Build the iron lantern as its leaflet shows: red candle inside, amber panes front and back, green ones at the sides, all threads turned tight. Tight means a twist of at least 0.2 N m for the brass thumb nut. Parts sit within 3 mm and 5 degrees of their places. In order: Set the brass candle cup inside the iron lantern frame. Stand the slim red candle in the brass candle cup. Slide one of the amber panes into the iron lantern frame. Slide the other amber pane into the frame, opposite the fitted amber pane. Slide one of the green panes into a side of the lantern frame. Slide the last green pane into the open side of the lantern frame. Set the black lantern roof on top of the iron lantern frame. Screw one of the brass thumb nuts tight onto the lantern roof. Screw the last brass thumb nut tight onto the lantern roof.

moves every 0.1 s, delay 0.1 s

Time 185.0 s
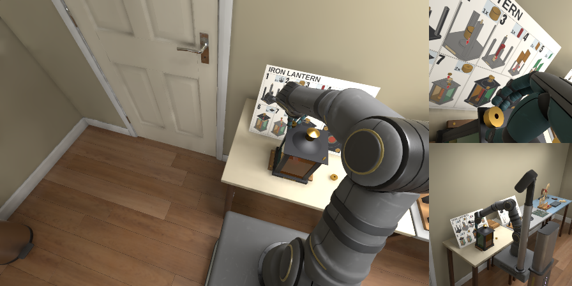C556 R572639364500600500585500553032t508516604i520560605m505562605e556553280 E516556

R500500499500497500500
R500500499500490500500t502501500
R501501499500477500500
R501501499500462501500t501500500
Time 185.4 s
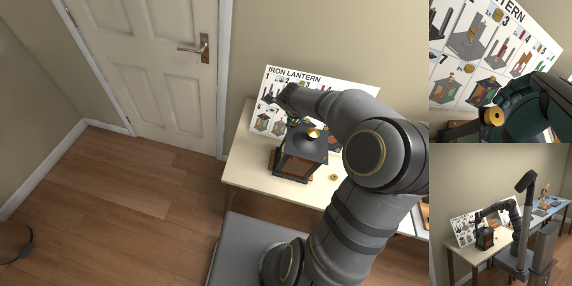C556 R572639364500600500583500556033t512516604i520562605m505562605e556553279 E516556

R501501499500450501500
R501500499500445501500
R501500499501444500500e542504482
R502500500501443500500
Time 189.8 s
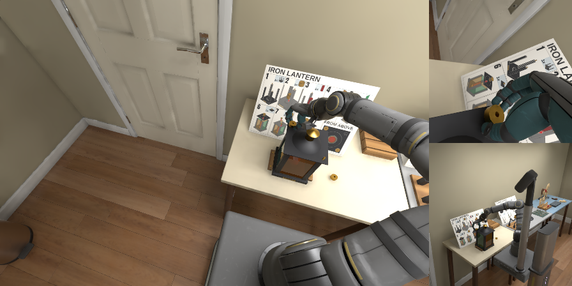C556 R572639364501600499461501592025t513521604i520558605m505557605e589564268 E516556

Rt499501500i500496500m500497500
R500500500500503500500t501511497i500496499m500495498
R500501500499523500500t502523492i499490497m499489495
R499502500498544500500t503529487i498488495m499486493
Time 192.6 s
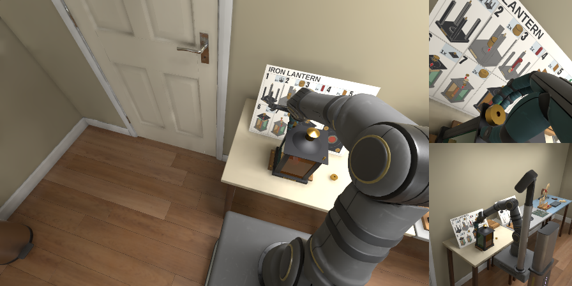C556 R572639364499600499556502583034t512516604i520562605m506563605e555551276 E516556

R502500500501445500500e559511484
R502499501501444500500
R503498501501442501500
R503497501502440502500
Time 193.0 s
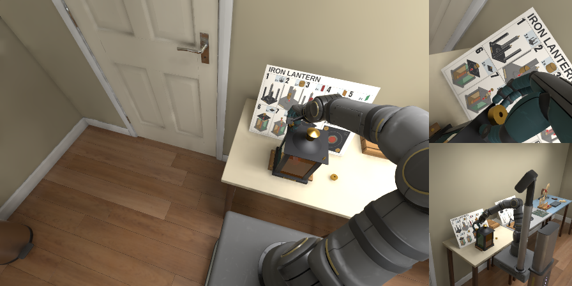C556 R571640364502600497496503600033t515517604i520562605m506563605e570553271 E516556

R504496501502443503500t498503500i500496500m500496500
R503496500502453503500t499504500m500495500
R502498500502466502500i500495500
R501500499501481501500t500503500i500496500m500495500
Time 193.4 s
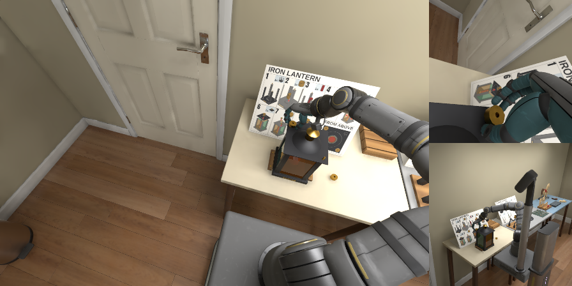C556 R572639364501600499440501580027t513519604i520559605m506559605e595570269 E516556

Rt500503500i500496500m500495500
Rt500503500i500497500
R500499500500508500500t500503500m500501500
R500499500499529500500i499498500m499497499
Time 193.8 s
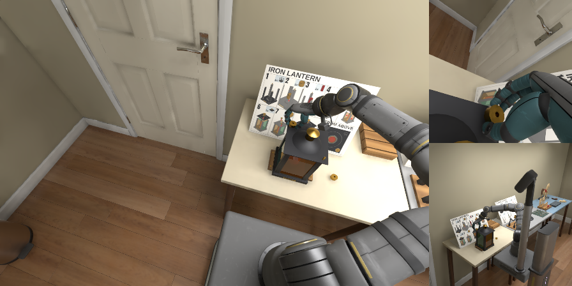C556 R572639364500600500432500573021t513522604i521555605m506556606e598575270 E516556

R500500500499550500500t501515496i498493498m499491497
R499502500499561500500t502521492i498489496m499488495
R500502500500564499500t504518494i499491497m500490496
R502500500501560499500t505520494i499491498m500488496e413457511
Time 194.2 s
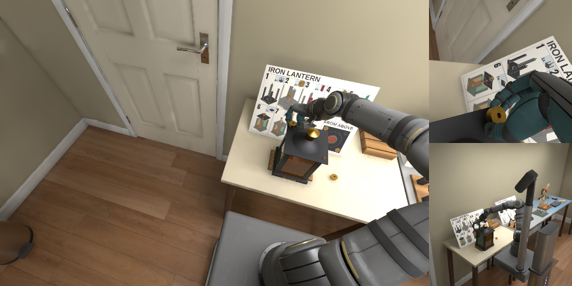C556 R571640364500600498476502597018t510524604i520552604m505555605e587562269 E516556

R504498500502556499500t507522493m499487496
R504498500502555500500t509521493i498494498
R505498500501560500500t508518494i498496498m499488496
R506498500501563499500t504511497i499498499m499491497
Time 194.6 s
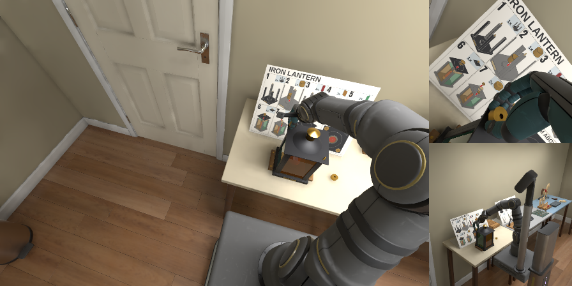C556 R571639364499600499538501593013t514527603i520548604m506557606e562550272 E516556

R508498499501553498500t497501500i501501501m500497499
R508498497500538498500t494494501i501503501m499500499
R506499497500521498500t495495500i501503500m500500499
R504500497499510499500t495497500i500502500m500502500
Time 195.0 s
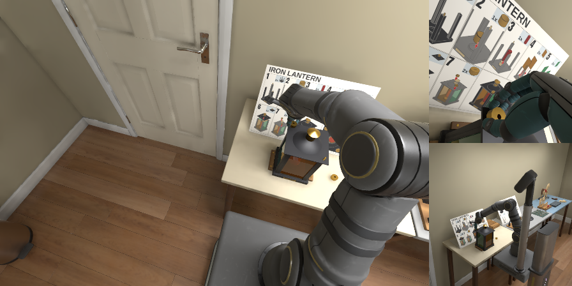C556 R572639364499600501581501559018t515524604i521551605m506558605e554552278 E516556

R502501498t496498500i500502500m500503500
Rt498495500i500508500m500506500
Rt500494500i500510500m499504500
Rt501496500i499509500m499501500
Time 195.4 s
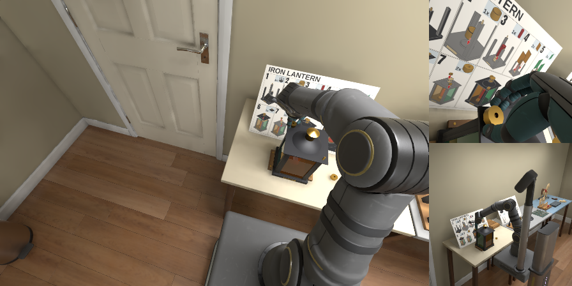C556 R572639364500600500584500555028t511519604i521557605m506562605e553552279 E516556

Ri499503500
Rt501500500
R500501500
hold
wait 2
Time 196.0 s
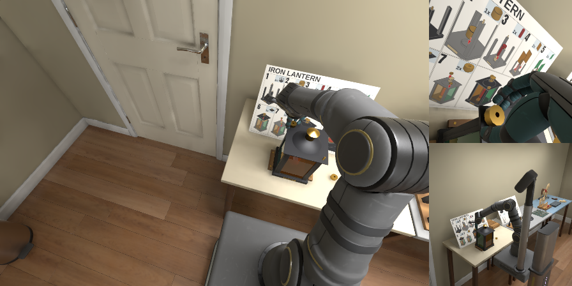C556 R572639364500600500584500555034t512516604i520562605m505562605e553552280 E516556

R501498500
R501487500500499500500
R502474500500497500500t501498500i500502500m500503500
R507457496500491500500
R515448490500484500500
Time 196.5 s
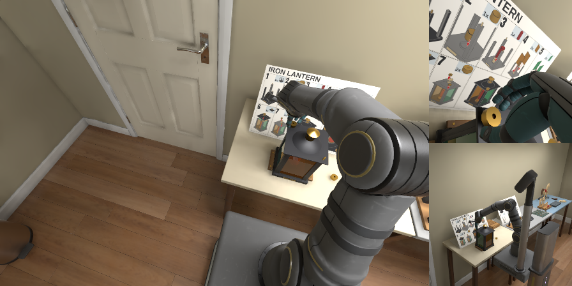C556 R572636364500600500583500556034t512516604i520562605m505562605e553552278 E516556

R530452481500479500500
R543465473500477500500
R553485467500476500500
R558503464500475500500
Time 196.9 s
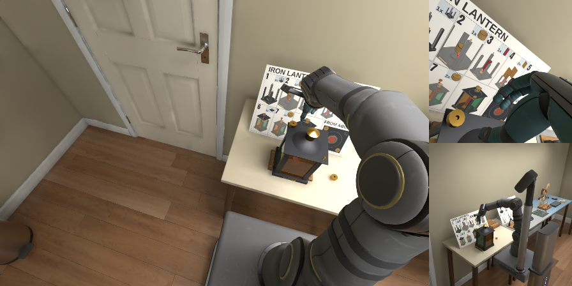C556 R579621359500600499570501571038t513514604i520564605m505565605e552547266 E516556

R558519463500475500500
R558529464500475499500
R555537466501475499500
R552543468501475499500
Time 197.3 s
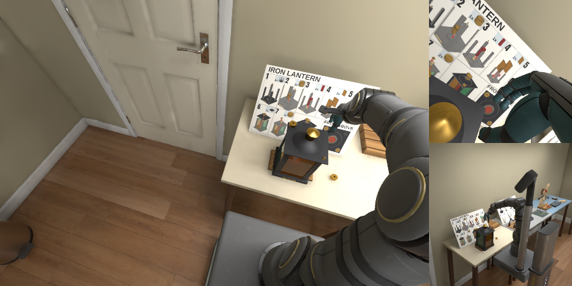C556 R597625347499600499548501588038t513514604i520564605m505565605e554546261 E516556

R547549471501475499500
R542554474501475499500
R536559478501475500500
R529564482501475500500
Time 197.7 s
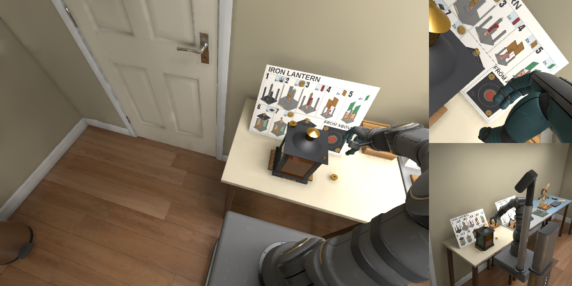C556 R613640337500600499522501597038t513514604i520564605m505565605e568550263 E516556

R520568488501475500500
R513569492501475499500
R507561496500478499500
R503550498500483499500
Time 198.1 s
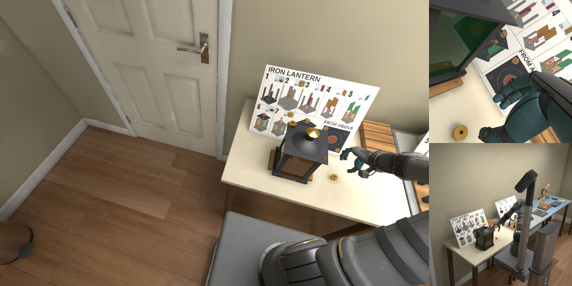C556 R621662333499600500495500600038t513514604i520564605m505565605e588562263 E516556

R500531500500489500500
R499516500
hold
hold
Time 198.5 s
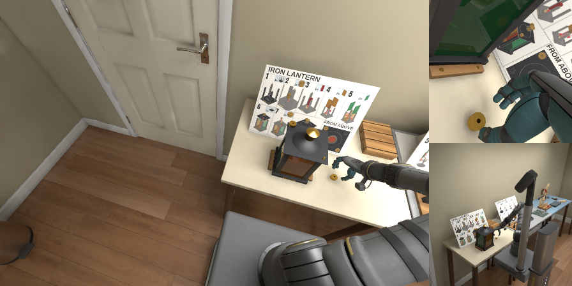C556 R622675332500600500479500598038t513514604i520564605m505565605e597571265 E516556

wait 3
R500499501
hold
hold
R500509500
R499519499t500503500i500498500m500497500
R499525499t500504500i500499501m500498500
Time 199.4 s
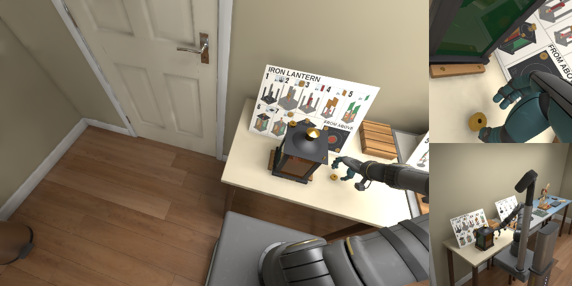C556 R622675332500600500479500598038t513514604i520564605m505565605e598572265 E516556

R499524500t501514498i499494500m500494499
R500517500500500499500t500501500i500499500m500499500
Rt500509499i499495499m500494499
Rt499495501i500501500m500501500
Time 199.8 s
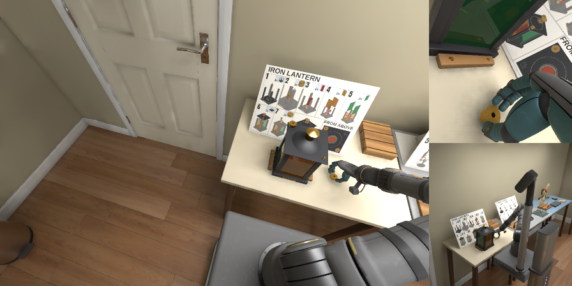C556 R621683332500600500479500598025t514523604i520560605m505560605e601577265 E516556

Rt499499500i500499500m500498500
Rt500497501i500497501m500496501
Rt500499500m500496500
Rt500499500i500495500m500496500
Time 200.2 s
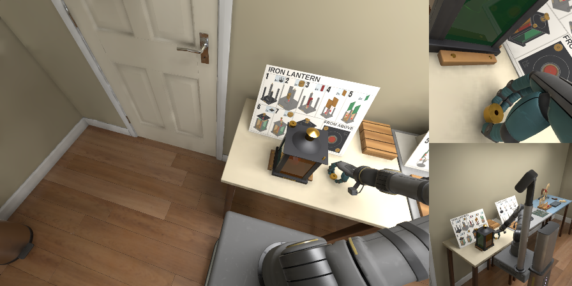C556 R622684332500600500479500598025t513521604i520558606m505557605e601577265 E516556

Rt500507499i500496499m500497499
Rt502520495i499491497m500492497
Rt503531488i498486495m499487494
Rt503530487i498485494m499486493
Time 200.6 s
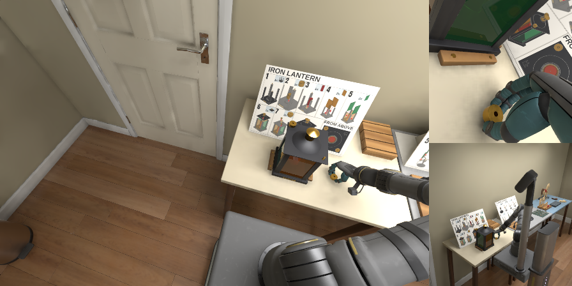C556 R622684332500600500479500598019t513524604i520555605m505554605e601577265 E516556

Rt503527489i498485495m500486494
Rt502523491i498486495m500488495
Rt502521492i498487496m500489496
Rt501518494i499491497m500492497
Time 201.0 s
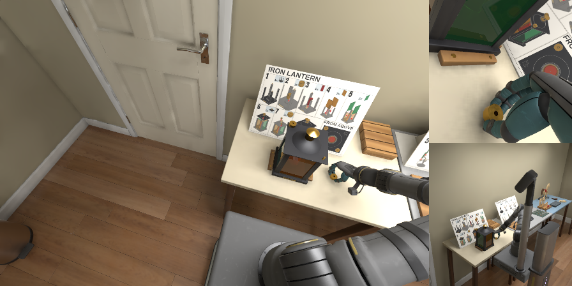C556 R622684332500600500479500598017t513525604i520555605m505553604e601577265 E516556

Rt501515496i499492498m500493498
Rt500512496i499493498m500494498
Rt500511497i499494499m500495498
R500496500t500509498i499495499
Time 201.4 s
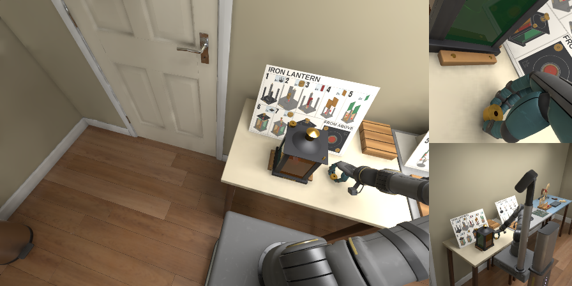C556 R622684332500600500479500598018t513524604i520555605m505554605e601577265 E516556

R500489500500499500500t500510497i499494498
R499477500500495500500
R497463500500489500500
R493451500500484500500t501514496i499493498m500494498
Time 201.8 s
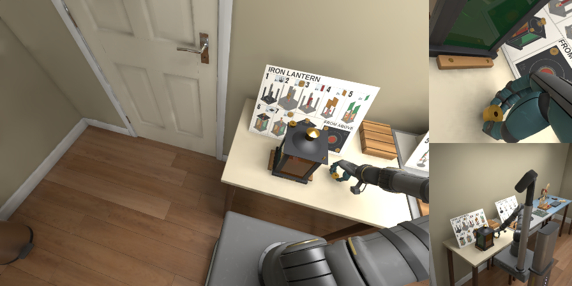C556 R621681332501600500477500597019t513523604i520555605m505554605e600575265 E516556

R489443500500480501500t501516495i499492498m500493497
R484439499500479501500t501517495i499491498m500492497
R479438498500478501500
R474440497499478500500
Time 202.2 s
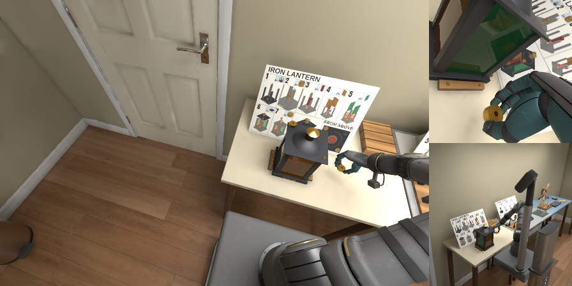C556 R618661332500600501456500590018t513524604i520555605m505554605e593566264 E516556

R469442497499477500500t501516495
R464445497499477500500t501515496i498492498
R460448497500477501500t501514496m500493498
R457454496500478501500i498493498
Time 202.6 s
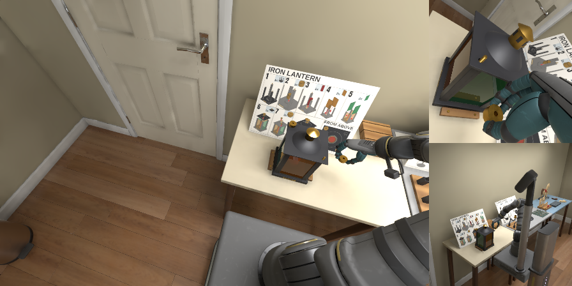C556 R609645331501600500437500578018t512524604i520555605m505554605e583557262 E516556

R455461496500479501500t501513497i499493498m500494498
R459473496499482501500t501512497i499494498
R468488498499486501500t501511497m500495498
R480499499500482501500t501510497i499495498
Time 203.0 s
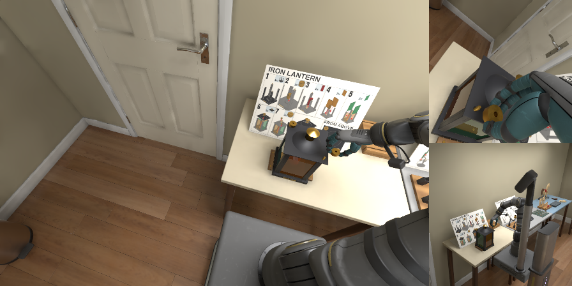C556 R594631329500600500419500559019t512523604i520555605m505554605e574551261 E516556

R490503500500469501500
R497502500500456500500
R500501501500449500500t502513497i499494499m499494498
R501500501500455500500t502515496i499493498m499493497
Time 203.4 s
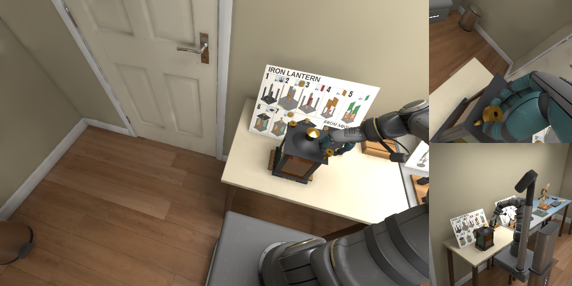C556 R590631329500600500404500527019t513523604i520555605m506554605e576553263 E516556

R501500500500471500500i499492498
R501500500
Rt500514496
hold
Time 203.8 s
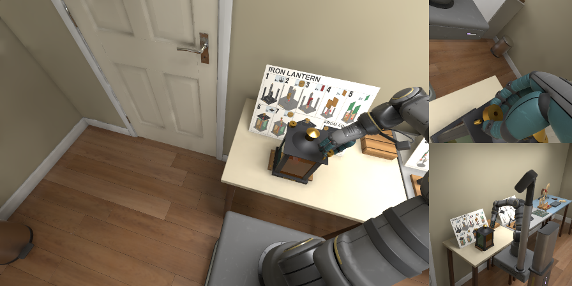C556 R590631329500600500400500495018t514524604i520555605m505553605e582558269 E516556

hold
R500506501500499500500
R500512501500498500500
R500515501t500513496i499493498m501494497
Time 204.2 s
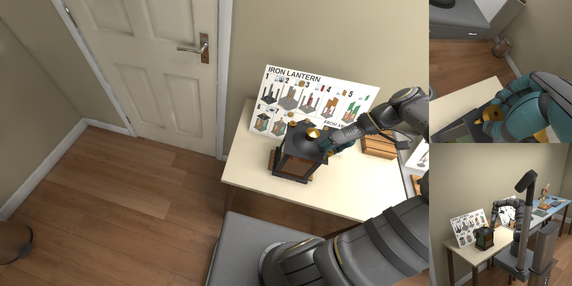C556 R590632329500600500400500494018t513524604i520555605m505553605e582558269 E516556

R501514500
R501512500
R501510500
R500507500t501514496
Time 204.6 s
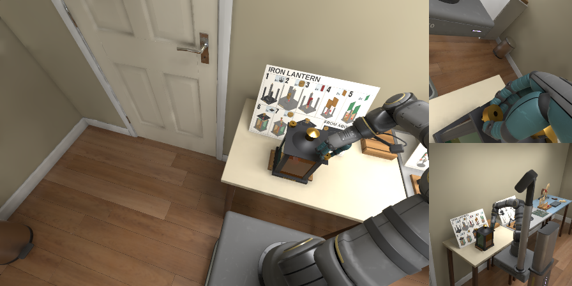C556 R590637329500600500400500493019t513523604i520555605m506554605e583560270 E516556

hold
hold
hold
R500501500500508500500
R500501499500518500500
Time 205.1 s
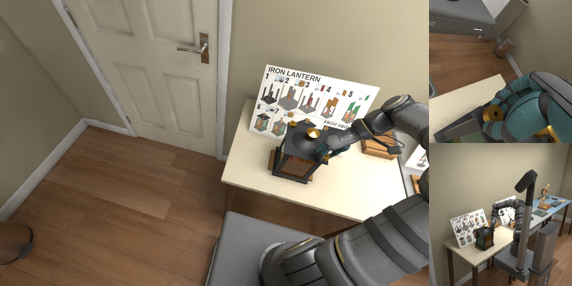C556 R590638329500600500400500493019t513523604i520555605m506554604e584560270 E516556

R500501499500535500500t501513497i499494499m499495499
R500501499500551501500t502512497
R500501500500562501500
R500501500500567501500t503511497i499496498
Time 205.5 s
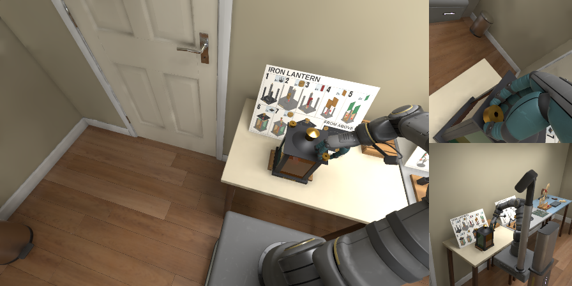C556 R590638329500600500405500532019t511523604i520554605m505554605e580556266 E516556

R500501500500569500500t503510498i499497499m500497499
R500501500500570500500t503509498i499498499
R500501500500570500500t503510498
R500501499500570500500
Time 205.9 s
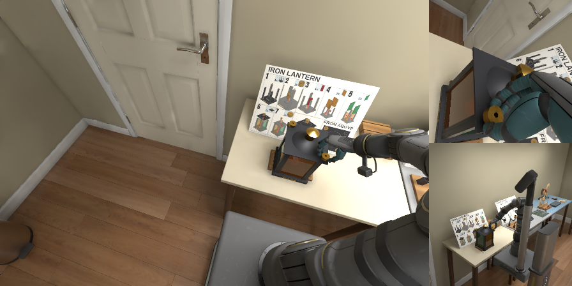C556 R590638329500600500446500584019t512522604i520554605m505553605e566548259 E516556

R500501499500568500500t503511497i499497499
R500501499500567500500i499496499m500496498e445497495
R499499500501563500500t504511497m500495498e442503505
R499499501501559500500t504512497i499494499m500493498
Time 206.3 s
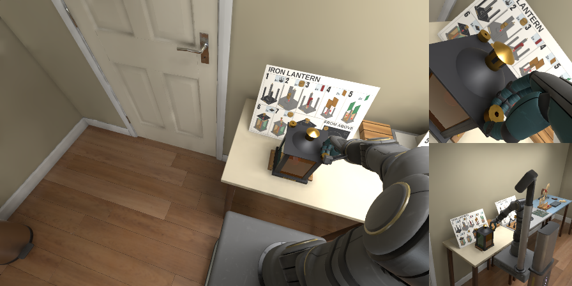C556 R590638329500600499528501596019t512524604i519556605m505555605e547545255 E516556

R499500502501557499500t503514496i499492498m500492497
R499501501500560500500t503513496e402549553
R500503501499565500500t503512497i500494498m500493497e403572560
R500503500499568500500t504511497m500494497
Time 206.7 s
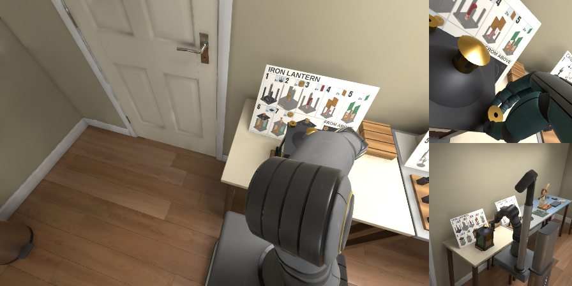C556 R590638329499600501581500559019t512524604i519555605m505555606e522552264 E516556

R500503500499570499500
R500502500500570499500i499495499
R500502501499570499500i499494498m500493497e499557551
R500502501499570500500t503512497m500492497e521531546
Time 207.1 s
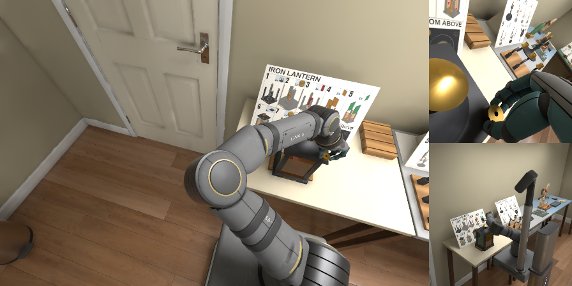C556 R591638329500600501599500487019t513524604i520555605m505555605e501578283 E516556

R500502501499570500500i498493498e535515544
R500501501499570500500t503514496e546505541
R500501501499564500500t502508498i499495499m500495498
R501501500499549500500t500501500i500499500m500499500e539498524
